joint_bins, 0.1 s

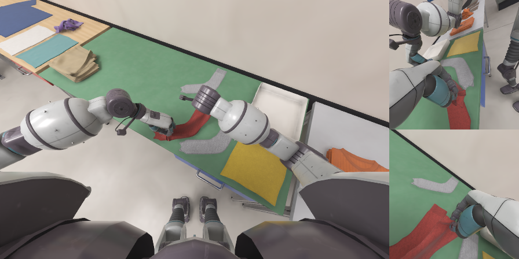R joints 39 29 -54 124 4 -110 79, 535 -71 919, 0 0 -100, 90 -43 0, 0, tips 22 50 151, 30 69 154, 6 66 152. L joints 40 63 -55 130 76 -56 -30, 396 145 920, -1 -1 -100, -11 99 0, 0, tips 21 -58 149, 28 -69 154, 6 -63 151. Torso joints 554. Base. Head 0 63. Camera 111 0 1514, 45 0 -89, 0 -100 0

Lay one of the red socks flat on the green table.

127 128 127 126 127 131 128 0 128 128 128 128 128 128 128 128 128 127 127 127 126 127 129 126 0 128 128 128 128 128 128 128 128 128 128 128 128 128 128 128
